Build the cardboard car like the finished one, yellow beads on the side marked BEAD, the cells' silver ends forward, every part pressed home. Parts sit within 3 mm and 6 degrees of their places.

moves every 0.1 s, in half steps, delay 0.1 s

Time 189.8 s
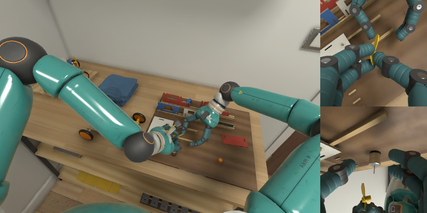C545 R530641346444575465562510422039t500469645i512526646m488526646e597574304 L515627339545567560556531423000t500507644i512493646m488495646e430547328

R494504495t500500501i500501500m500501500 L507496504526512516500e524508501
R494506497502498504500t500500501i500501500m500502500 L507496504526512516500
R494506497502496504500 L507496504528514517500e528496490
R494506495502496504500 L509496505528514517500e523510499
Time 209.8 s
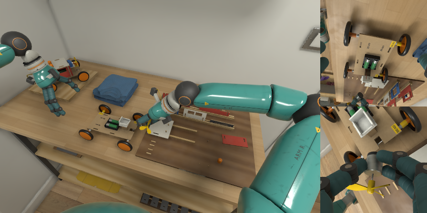C545 R484625352441578519565533568014t500483645i512512645m488517646e587567313 L411616372534594495510501599120t500569645i512432646m488432646e356571310

R464500516541464506500
R462500517541462506500e488514516
R464502518541462506500e488516516
R464502518541464506500e487520517
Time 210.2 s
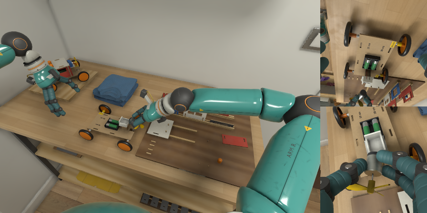C545 R475625355431568524541510591014t500483645i512512645m488517646e585571317 L411616372534594495511501599120t500569645i512432646m488432646e356571309

R462502517543464507500
R465500517540466507500
R479502511524478503500
hold
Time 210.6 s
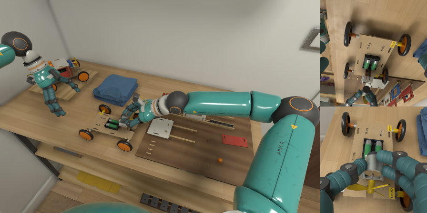C545 R467625359421557523516482597014t500483645i512512645m488517646e582576321 L411616372534594495511501599120t500569645i512432646m488432646e356571310

hold
hold
hold
R501510499501498496500
R503518497500496492500
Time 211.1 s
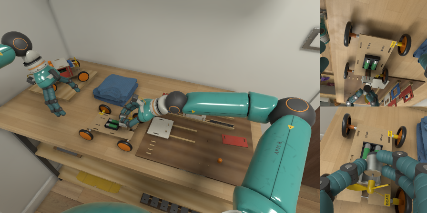C545 R466625360420556522512479597014t500483645i512512645m488517646e582577321 L411616372534594495511501599120t500569645i512432646m488432646e356571310

R500520500
R499518501500498497500
R497516500
R499510499
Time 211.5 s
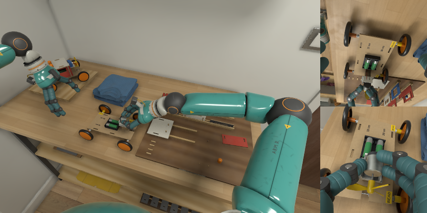C545 R466629360422559521509478597014t500483645i512512645m488517646e581578322 L411616372534594495511501599120t500569645i512432646m488432646e356571310

R500506500
hold
hold
hold
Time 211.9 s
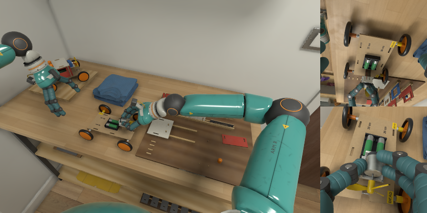C545 R466631360422559521509478597014t500483645i512512645m488517646e580579322 L411616372534594495511501599120t500569645i512432646m488432646e356571310

Rt500503499m500496499
Rt500501500m500499500
Rt500498500i500502500m500501500
Rt500497500i500503500m500503500
Rt500496500i500505500m500504500
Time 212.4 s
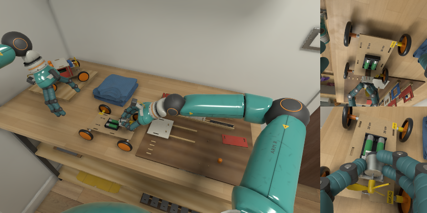C545 R466631360422559521509478597016t500482646i512512645m488518647e580579322 L411616372534594495511501599120t500569645i512432646m488432646e356571310

Rt500494500i500509501m500507500
Rt500495500i500509501m500504500
Ri500507501
Rt500498500m500501500
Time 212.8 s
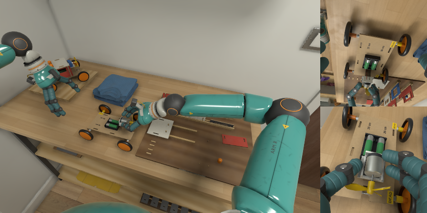C545 R466631360422559521509478597029t500476646i512520646m488524647e580579322 L411616372534594495511501599120t500569645i512432646m488432646e356571310

hold
hold
hold
R500478500i500501500
R500456500
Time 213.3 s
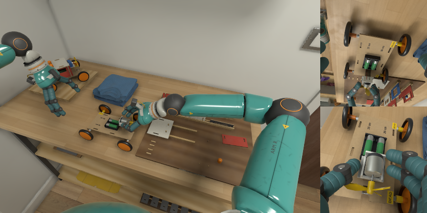C545 R466630359422559521509478597033t500474646i512523646m488524647e580579322 L411617372534594495511501599120t500569645i512432646m488432646e356571310

R500446500
R499450499e503470491
R500470500e498482496
R500490500
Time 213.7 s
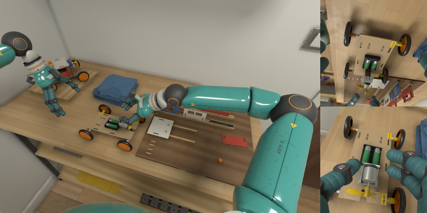C545 R466619360422559521509478597033t500474646i512524646m488524647e581574321 L411616372534594495511501599120t500569645i512432646m488432646e356571310

hold
hold
hold
B501504500
B502511501
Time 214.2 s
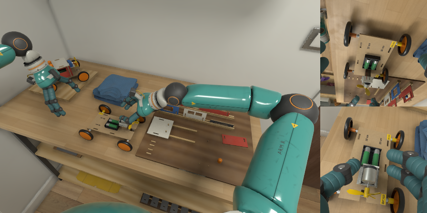C545 R466619360422559521509478597033t500474646i512524646m488524647e581573321 L411616372534594495511501599120t500569645i512432646m488432646e356571310

B504519501
B505526501
B506530502
B507532502
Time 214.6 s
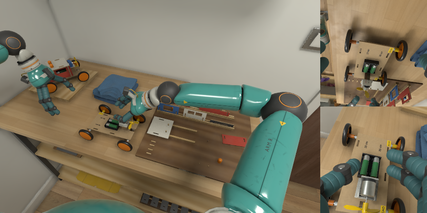C545 R459619361422559521509478597033t500474646i512524646m488524647e574574323 L403616374534594495511501599120t500569645i512432646m488432646e348571311

B507531502
B506528501
B505524501
B503517501
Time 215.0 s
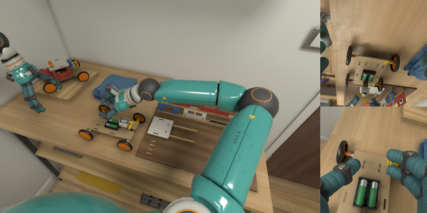C545 R444619364422559520508478597033t500474646i512524646m488524647e560574326 L389617377534594495510501599120t500569645i512432646m488432646e335571313

B502509501
hold
hold
hold
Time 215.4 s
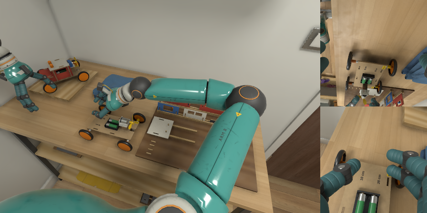C545 R439619365422559520508478597033t500474646i512524646m488524647e555573328 L384617378534594495510501600120t500569645i512432646m488432646e329571314

hold
hold
hold
hold
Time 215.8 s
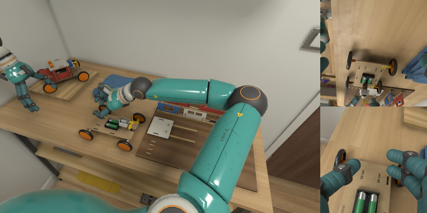C545 R439619365422559520508478597033t500474646i512524646m488524647e555574328 L384617378534594495510501600120t500569645i512432646m488432646e330571314

R545498522494506486500t500505500i500496500m500495500 L553500490
R589498545490510472500 L604500479
R611496554487510467500t500505500i500496500m500495500 L626498475501502501500
R608498554487512467500t500504500i500496500m500496500e511476483 L618498479
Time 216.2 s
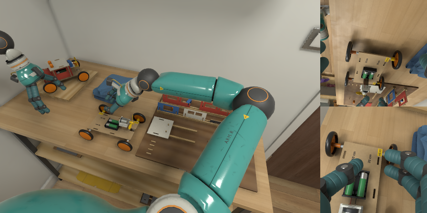C545 R452620372431570521510481598025t500478646i512521646m488521647e558572325 L398617375534594496510501599120t500569645i512432646m488432646e332571317

R605496554487512467500t500501499i500500501m500499499 L570500486501500499500
R605496554489512465500t500506498i500496499m500495499 L522500493
R605496554489512465500t500502500i500499500m500498500
R605498554487512464500t500507498i500495498m500495499
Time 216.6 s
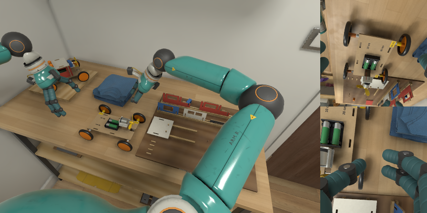C545 R476619384453586519514487598017t500483644i512518646m488517646e559569323 L411616372534594496510500599120t500569645i512432646m488432646e338570323

R605504554486512465500t500498501i500499501m500501501e476486514
R604510556487512467500e471490519
R603520554489512465500i500501501e470498521
R600534551489512465500m500501500e464506527
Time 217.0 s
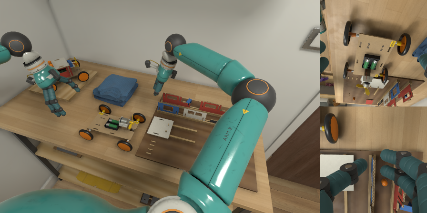C545 R499621396477597513520492598017t500483645i512517647m488516647e555566325 L411616372534594496510500599120t500569645i512432646m488432646e338570323

R597544552490512466500e461514530
R590546548490510469500e457522534
R555530529494506480500e471514519
R520512511
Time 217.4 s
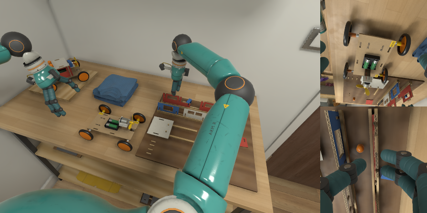C545 R520630406500600505526495596018t500482645i512517647m488517647e547569332 L411616372534594496510500599120t500569645i512432646m488432646e338570323

L500500500
hold
R499506501
R499528499t500505499i500496499m500496499
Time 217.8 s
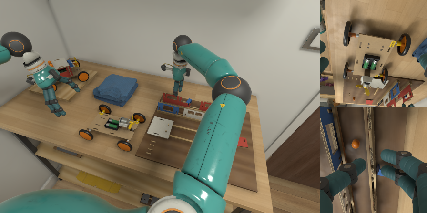C545 R521630406502600505526494596018t500482645i512517647m488517647e545570333 L411616372534594496510500599120t500569645i512432646m488432646e338570323

R499550499497500500500t500501500i500498500m500499500
R500558497496500502500t500506498i500495498m500495498
R499554499t500499500i500501500m500500501
R500540500499500501500m500501501
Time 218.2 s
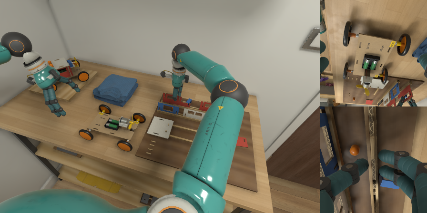C545 R520640406501600503527496596011t500486644i512514646m488514646e546574334 L411616372534594496510500599120t500569645i512432646m488432646e338570323

R500526500t500497501i500502501m500502501
R499512499
R499504499
R500500500
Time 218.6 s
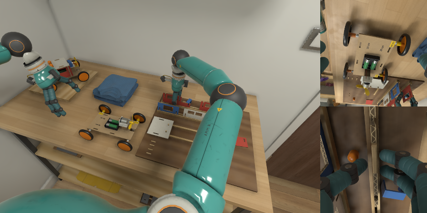C545 R520645406501600503527497596015t500483645i512516646m488515647e546577334 L411616372534594496510500599120t500569645i512432646m488432646e338570323

Rt500503500i500496500m500495500
Rt500504500i500495500
Rt500504500i500495500m500495500
Rt500504501i500495500m500494500
Rt500504500i500495500m500495500
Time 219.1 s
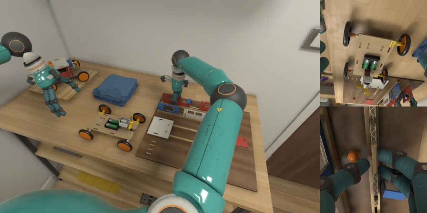C545 R520645406501600503527497596008t500487645i512512647m488511647e546577334 L411616372534594496510500599120t500569645i512432646m488432646e338570323

Rt500505500i500495500m500494500
Rt500501500i500499500m500498500
Rt500511495i500492496m500491496
Rt500521488i500484492m500483491
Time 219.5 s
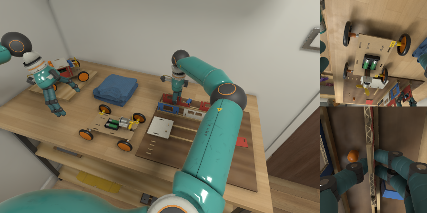C545 R520645406501600503527497596002t500489646i512508647m488508648e546577334 L411616372534594496510500599120t500569645i512432646m488432646e338570323

Rt500528482i500479488m500478487
Rt500526483
R500496500t500526484i500479489m500478487
R499474499500502500500
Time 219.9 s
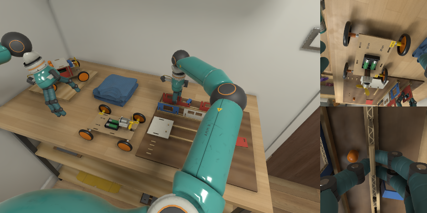C545 R520645406501600503526497596000t500492644i512507646m488506646e546577334 L411616372534594496510500599120t500569645i512432646m488432646e338570323

R494446497500506500500
R483430492500520500500
R471430490499536499500
R460438485499548499500
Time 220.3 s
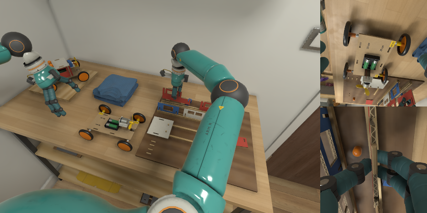C545 R519636405501600503533496594000t500492644i512507646m488506646e545572333 L411616372534594496510500599120t500569645i512432646m488432646e338570323

R454452482500558500500e480464501
R451466482500560500500e480468498
R451476482500560500500
R453486481499560499500
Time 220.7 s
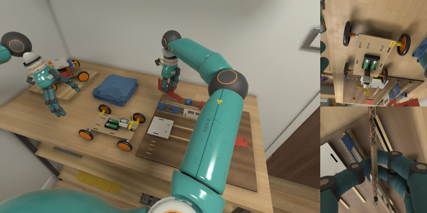C545 R509625402503600502567496574000t500492644i512507646m488506646e541565333 L411616372534594496510500599120t500569645i512432646m488432646e338570323

R453492481499562499500
R451496482500562500500
R451498482500560500500
R451498482500560500500
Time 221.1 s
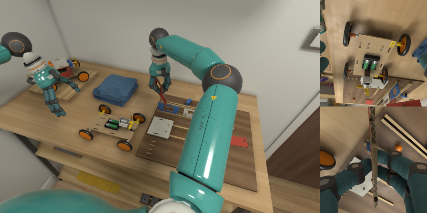C545 R499623397504600500593496536000t500492644i512507646m488506646e537562334 L411616372534594496510500599120t500569645i512432646m488432646e338570323

R453500481500562500500e475484504
R453502481500562500500
R451500482500560500500
R451500482499560499500
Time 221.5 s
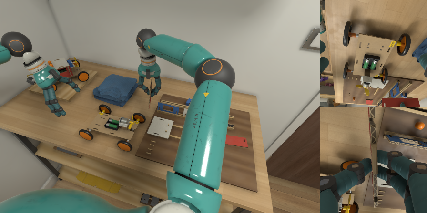C545 R489622393505600498600495492000t500492644i512507646m488506646e532559335 L411616372534594496510500599120t500569645i512432646m488432646e338570323

R451498482500560500500
R453500481500560500500
R453500481500562500500
R451500482500562500500e467484500
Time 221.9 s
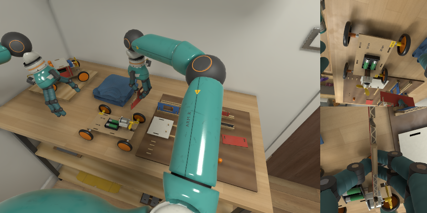C545 R478622389504600496586495449000t500492644i512507646m488506646e526557336 L411616372534594496510500599120t500569645i512432646m488432646e338570323

R451500482500560500500
R453500481500560500500
R453502481500562500500
R453506481499562499500
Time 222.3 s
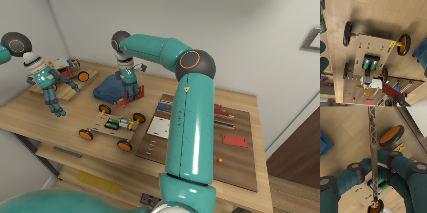C545 R468622385503600495555494417000t500492644i512507646m488506646e519554335 L411616372534594496510500599120t500569645i512432646m488432646e338570323

R451510482499560499500
R451516482500560500500
R453526481500560500500e469494498
R453548481500560500500e463500501
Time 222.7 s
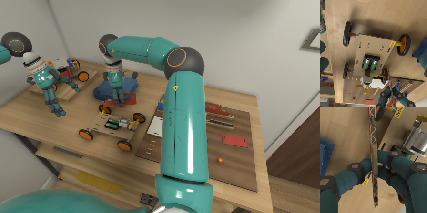C545 R457625380501600493512493401000t500492644i512507646m488506646e513553336 L411616372534594496510500599120t500569645i512432646m488432646e338570323

R456560483500558500500
R473542488500536500500
R490514496
hold
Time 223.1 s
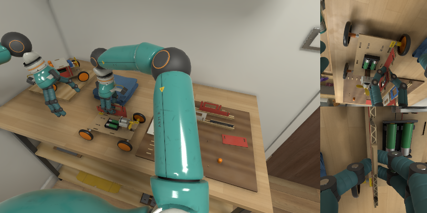C545 R449635377499600493474493404000t500492644i512507646m488506646e506554336 L411617372534594496510500599120t500569645i512432646m488432646e338570323

R501500501
hold
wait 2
R501498501
hold
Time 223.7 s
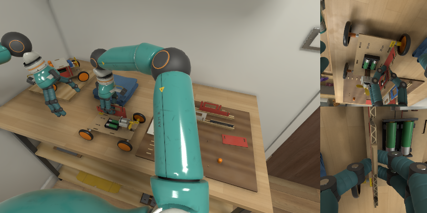C545 R448635377499600494474494404000t500492644i512507646m488506646e506554336 L411616372534594496510500599120t500569645i512432646m488432646e338570323

hold
hold
R500512500499500501500
R499522499
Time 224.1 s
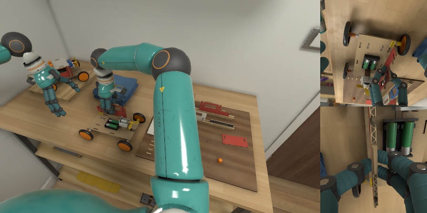C545 R449635377499600494474493404000t500492644i512507646m488506646e506554336 L411616372534594496510500599120t500569645i512432646m488432646e338570323

R499522499 L500500500
R499514499t500525485m500477487
R500506500
R500502500
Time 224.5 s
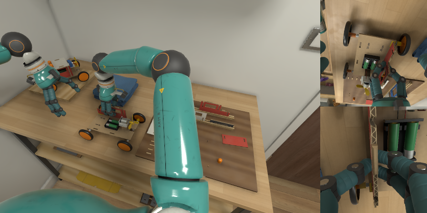C545 R448639377498600493474493404000t500492644i512507646m488506646e506556337 L411616372534594496510500599120t500569645i512432646m488432646e338570323

hold
hold
hold
R500510500
